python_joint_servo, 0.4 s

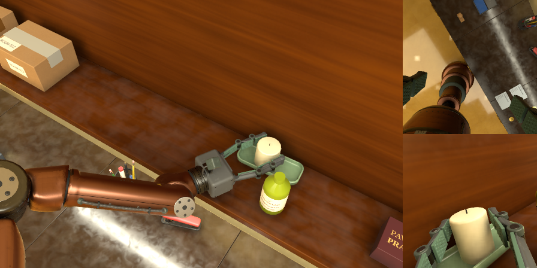R joints 104 15 130 106 42 -32 37, 530 -790 56, 26 -97 1, -97 -26 0, 69. L joints 121 33 -70 80 122 -103 79, 507 -59 207, 0 0 -100, 0 -100 0, 138. Torso joints 687. Camera 10 -513 816, 62 -13 -78, -20 -98 0
right.servo_j([1.817, 0.260, 2.273, 1.851, 0.727, -0.554, 0.642])
right.gripper.move(0.069)
left.servo_j([2.105, 0.571, -1.222, 1.392, 2.127, -1.803, 1.375])
left.gripper.move(0.138)
torso.move(0.687)

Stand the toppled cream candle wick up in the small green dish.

right.servo_j([1.827, 0.246, 2.275, 1.869, 0.727, -0.554, 0.643])
right.gripper.move(0.082)
